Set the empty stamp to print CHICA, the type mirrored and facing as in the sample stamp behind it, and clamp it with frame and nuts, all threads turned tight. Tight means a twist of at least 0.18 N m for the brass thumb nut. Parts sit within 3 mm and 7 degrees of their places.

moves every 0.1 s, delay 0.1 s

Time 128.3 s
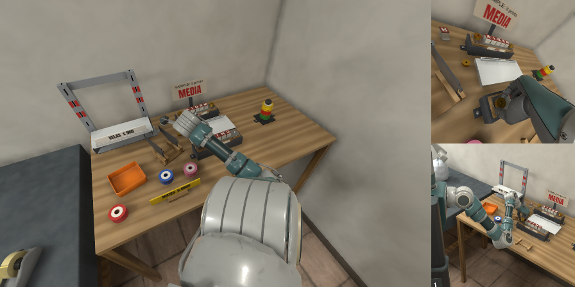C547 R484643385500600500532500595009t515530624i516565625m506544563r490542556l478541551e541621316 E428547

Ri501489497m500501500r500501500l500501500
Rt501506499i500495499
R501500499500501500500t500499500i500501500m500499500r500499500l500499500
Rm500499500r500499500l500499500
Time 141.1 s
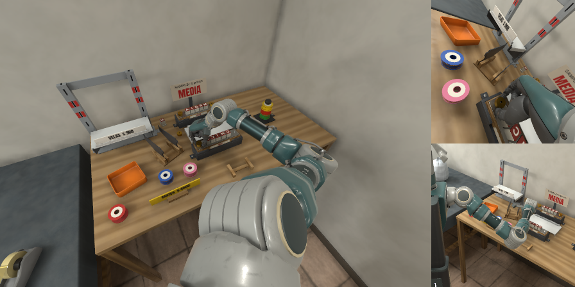C547 R484643385500600500404500527012t515529625i515569625m506543573r491540565l478539558e564597322 E428547

Rt500503499i500497500m500501501r499500501
Rt501507497i501491498m500501498r500500498l501500498
R499500499500501500500t502512496i502486497m500500497r500500497
R499499499500505500500t502513496m500500497r500500497l501501497
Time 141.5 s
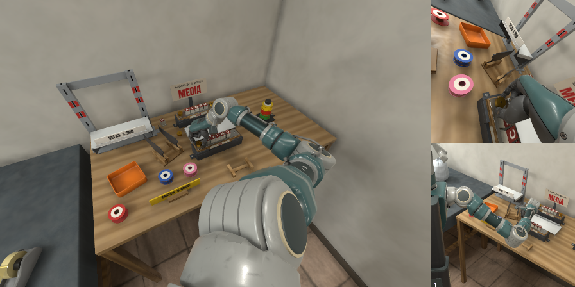C547 R484643386500600500403500525009t515531624i515566625m506544572r490540564l479539558e563597323 E428547

R500499498499521500500t501513496m500500497r500500497l501500497e499517487
R500500498499539500500m500500497r500500497e498527479
R500500498500549499500m500500497r500500497l500500498
R500500498500552499500t503513497m500500497r500500497l500500498e487526485
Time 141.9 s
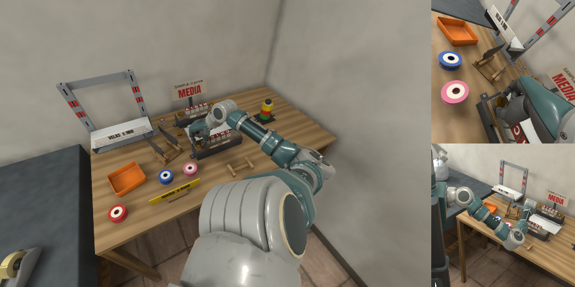C547 R484643385500600500426500567008t513532624i516566625m506544568r490540561l479539555e563605316 E428547

R500500499500554500500
R500500499500554500500t505511497i501490497m500500498r500500498l500500498
R500500499500540499500t502505499i500495499m500500499r500500499l500501500
R500500500500519499500t499500499i500501500m500500501r500500501l500500501
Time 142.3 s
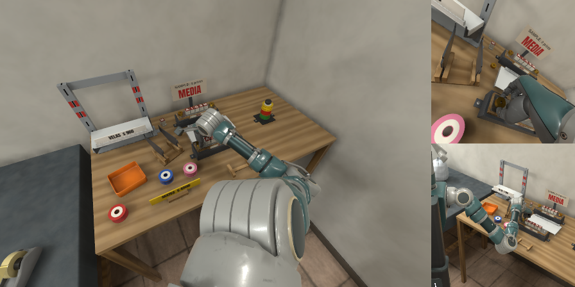C547 R484643385499600500487500599009t513531624i516566625m506544566r491540558l479540553e553617313 E428547

Rt500499499
R501500499500499500500i500502500
R500500499500484500500
R500499499500464499500t500501500
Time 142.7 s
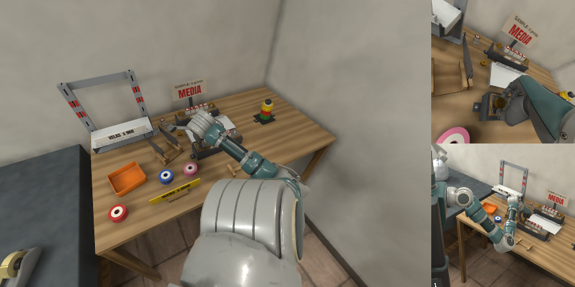C547 R484643385500600500483500599012t512529623i516568625m506544567r491540560l479539554e553616313 E428547

R500499500500451500500
R500499500500448501500i500498500
R500498500501448501500
R499498499501450501500
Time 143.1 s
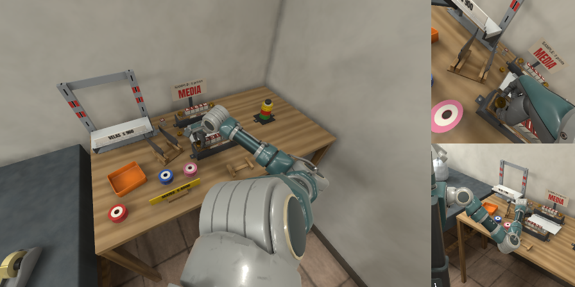C547 R484644386501600499428501569012t512529623i516568625m506544567r491540560l479539554e563604317 E428547

R499498499501463501500i500497500
R499498500501482501500
R499499499
hold
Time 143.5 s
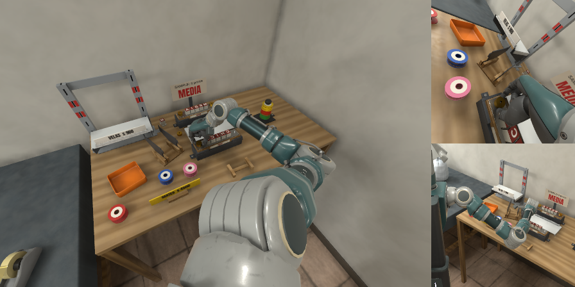C547 R484643386500600501405500532011t512529624i516567625m506544567r491540560l479539554e563599321 E428547

hold
Rt501502500
Ri501498499
R499500498
hold
Rt501503499
hold
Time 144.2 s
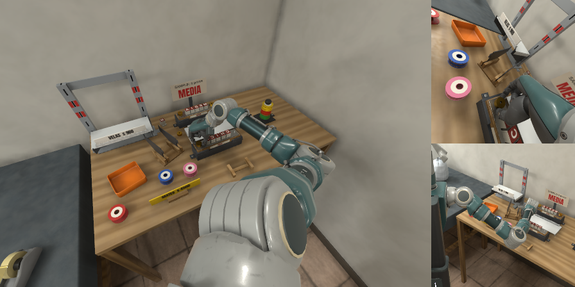C547 R483643385500600500405500532011t512529624i517566625m506544567r491540560l479539554e563600321 E428547

hold
R499500498499500500500i500499500
Rt503503500i499499500m500500507r499501506l500500505
R499499498t504509498i500492498m500500505r499501504l500500504
R499499498t505517495i502484495m500500501r500501500l500501500
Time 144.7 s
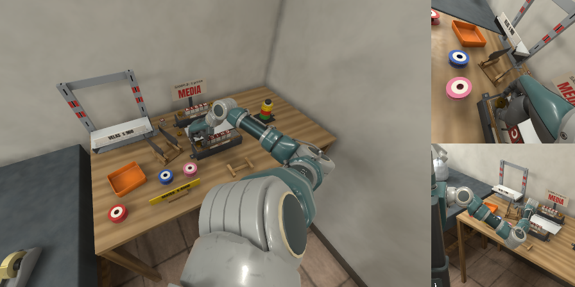C547 R483643385500600500405500532011t512529624i516566625m506543572r490540564l478539558e563600321 E428547

Rt505524492i503477492m500500497l501501497
R499499498500502500500t505525491i503477491m500500497r500500497
R499499498500508500500t505525491m500500497r500500497l501501498
R499499498500514500500m500500497l500500498
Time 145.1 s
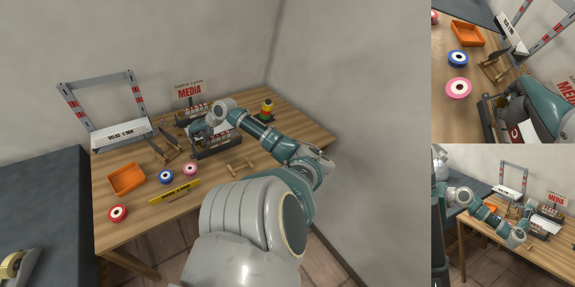C547 R483643385500600500408500539009t511530623i516564624m506544568r490541560l479541554e563600320 E428547

R499499498500517500500m500500497r500501497l500500498
R499499499500518500500t507525491m500500497l500500498
R499499499500518500500
R500499499500518500500t508518495i502485496m500501498r500501498l500501498
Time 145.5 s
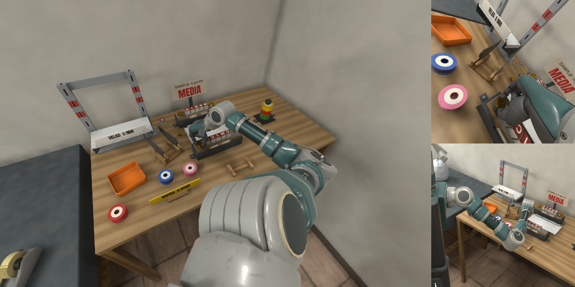C547 R483643385500600499419500559008t509530623i516564624m506544565r490541558l479541552e564602318 E428547

R500499499500518500500t509520494i502483495m500501498
R500499499500517500500t509523492i502480493
R500499499500511500500t509525491i503477491m500501499r499501499
hold
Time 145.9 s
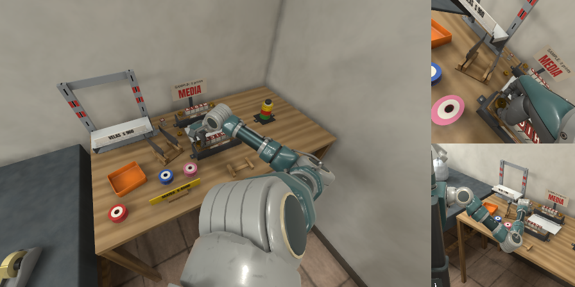C547 R483643385500600499434500575009t510531623i515564625m506545563r490542556l478542551e563605316 E428547

hold
hold
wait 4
R501499499500508500500
R501499499500516500500
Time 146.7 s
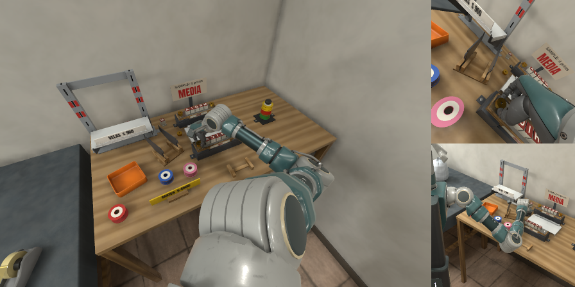C547 R484643385499600499440500580009t510531623i515564625m506545562r490543556l478542551e563606315 E428547

R500499499500519499500
R500499499500518499500
R500499499500511500500
hold
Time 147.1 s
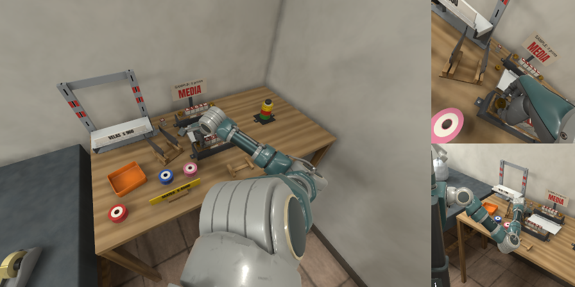C547 R484643385500600500457500590009t509531623i515564624m506545562r490543556l478542551e560610314 E428547

hold
R500499499500508499500t511525491i504479492
R500499499500516499500
R500499498500520500500
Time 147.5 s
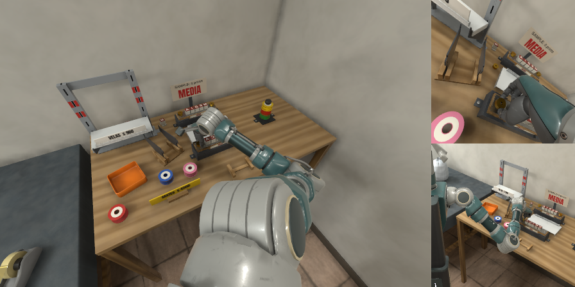C547 R484643385500600500471500596008t509531623i517564625m506545562r490543556l478542551e558611314 E428547

R499499498500518500500
R500499498500511500500
R500499499t513524491i501478492
hold
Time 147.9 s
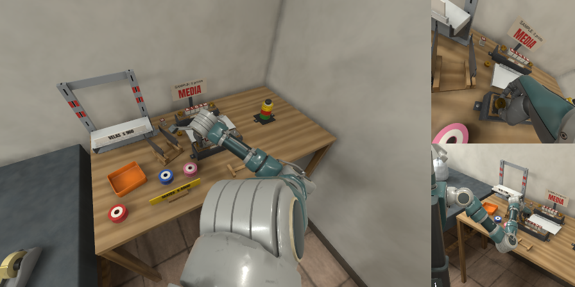C547 R484643385500600500483500599008t508531623i517564625m506545562r490543556l478542551e555614314 E428547

R500499499500501500500
Rt514525491i503479492
hold
R501499499500502499500
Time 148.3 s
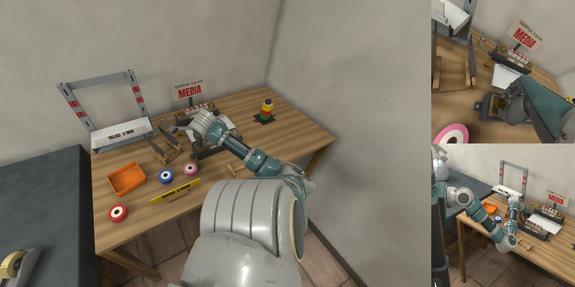C547 R484643385500600500484500599009t509531623i515564625m506545562r490543556l478542551e554614314 E428547

R501499499500507499500e497500504
R500500499500512500500
R500500498500515500500
R500499498500515500500
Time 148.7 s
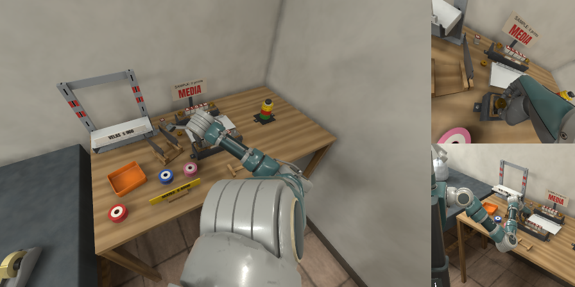C547 R484643385500600500498500600009t509531623i515564625m506545562r490543556l478542551e552615316 E428547

R500499499500510500500
Rt515525490
hold
R501499498
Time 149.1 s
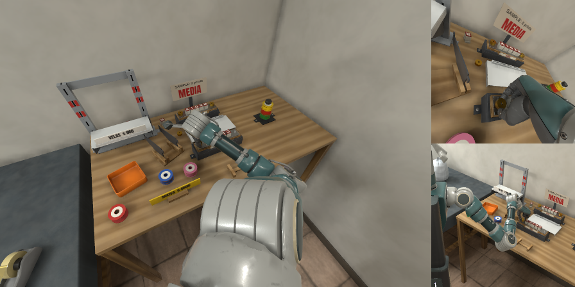C547 R484643385500600500506500600009t510531623i515565625m506545562r490543556l478542551e550616316 E428547

Rt511520494i502484495
Rt504507499i501494499
Rt499499500i500501500
Rt499499500
Rt498498500i500501500
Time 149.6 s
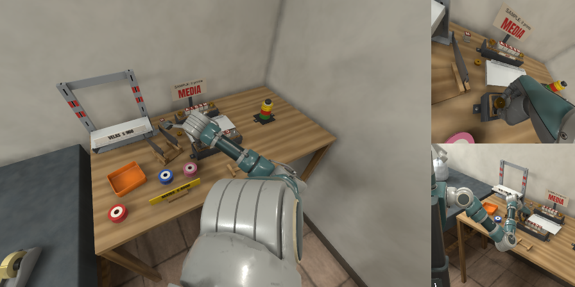C547 R484643385500600500506500600011t509530624i515567625m506545562r490543556l478542551e550616316 E428547

Rt499497500i500501500
Rt500497500i500503500
hold
Rt501497500m500500501r500500501l500500501
Rt503497500i500499500m500499505r500499504l500499504
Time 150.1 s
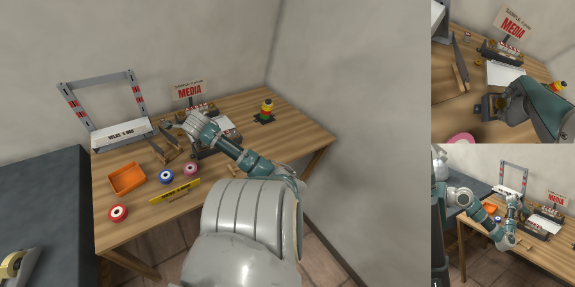C547 R484643385500600500506500600016t509526624i515570625m506545562r490543556l478542551e550616316 E428547

Rt504498500i500499500m500498507r501497505l500499503
Rt504499500m500498508r500498506l501498505
Ri500501500m500498504r500499503l500500503
Rt502500500m500499503r500500502l500500503
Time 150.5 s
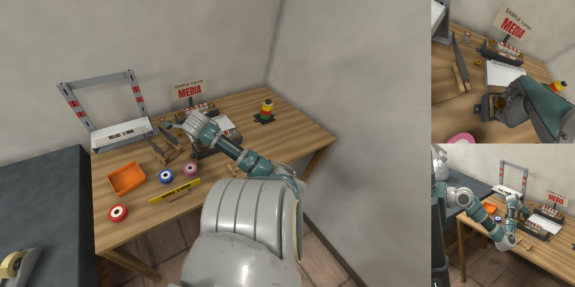C547 R484643385500600500507500600017t513524624i515569625m506543570r490540562l478540556e550616316 E428547

Rm500500502r500500502l500500502
R500498499
R500489499r500500502
R499480501500499500500t500499500i500501500m500501501r500500502l501500501
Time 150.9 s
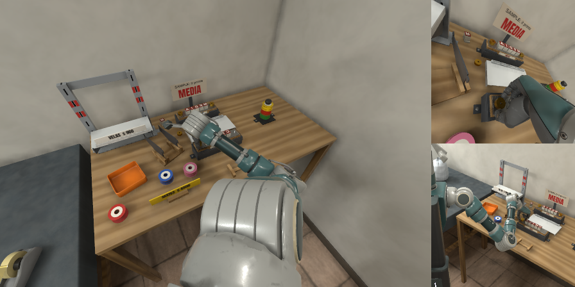C547 R484641385500600500507500600017t515524624i515570625m506542573r490540564l478540558e550616316 E428547

R493481508500494500500
R485488516500489500500t500497501i500502500m500501501
R479497524500486500500m500501501l500499501e491486521
R475504528500484500500e490485522
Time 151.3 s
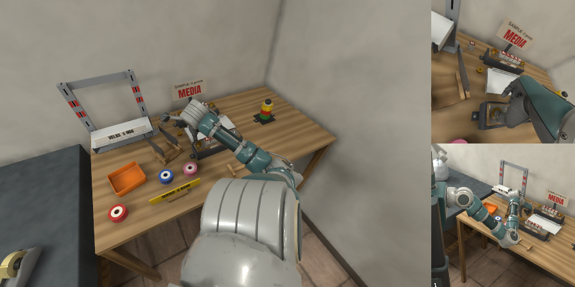C547 R478636392500600500493500600021t514521624i515572625m507543574r490540566l479540559e547612323 E428547

R474508529500482500500t501499500i500501500
R473510528501482500500
R473512529501482501500
R474515528501483501500
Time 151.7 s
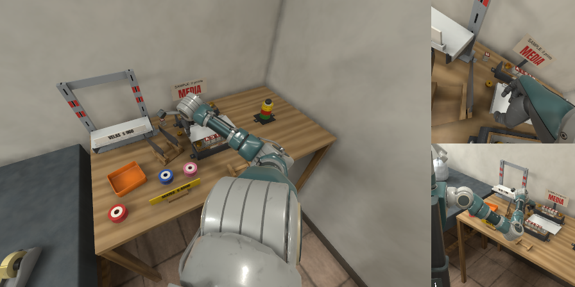C547 R466641406501600499464501593023t515520624i515573625m507544574r490540566l478539560e540606332 E428547

R478519525501487501500
R482522520501491501500
R488521513501495501500
R493516506
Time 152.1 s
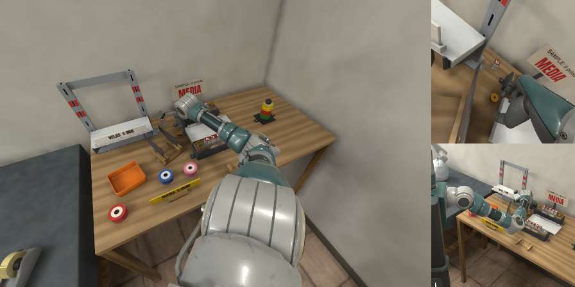C547 R459650414500600500454500589023t515520624i515573625m507544574r490540566l478539560e532604336 E428547

R497509501500499500500
hold
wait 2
R500500499
R498501501
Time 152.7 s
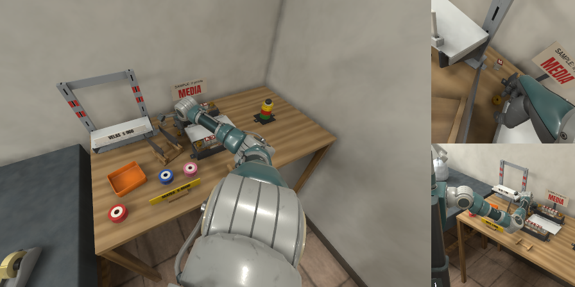C547 R458652415500600499453501588023t515520624i515573625m507544574r490540566l478539560e530605336 E428547

R497502501
R497502501
R497503501
R497502502
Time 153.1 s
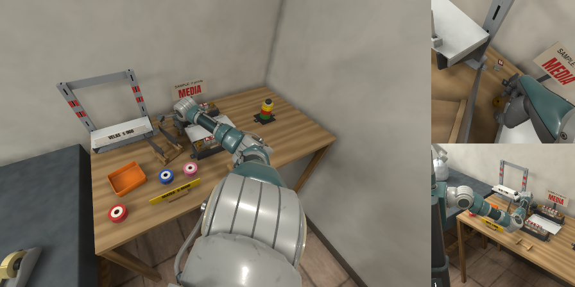C547 R457653416500600499453501588023t515520624i515573625m507544574r490540566l478539560e528605337 E428547

R498503501
R498504500
R499504500
R500504499
